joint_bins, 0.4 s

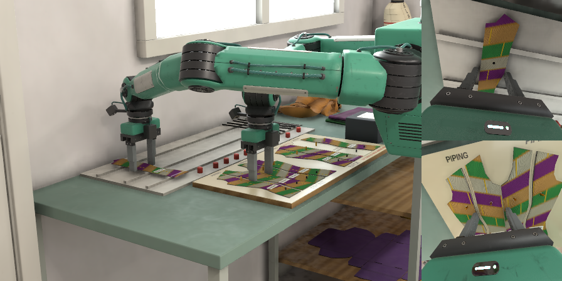R joints 89 -5 -98 94 -92 82 -75, 429 172 28, 0 0 -100, -9 -100 0, 63. L joints 97 25 -115 60 106 -74 26, 759 240 25, 0 1 -100, -8 -100 -1, 63. Torso joints 501. Base. Camera -311 1580 532, 52 -82 -25, -85 -53 -2

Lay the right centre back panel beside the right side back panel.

129 129 129 129 129 129 128 160 128 128 128 128 128 128 128 115 128 128 128 128
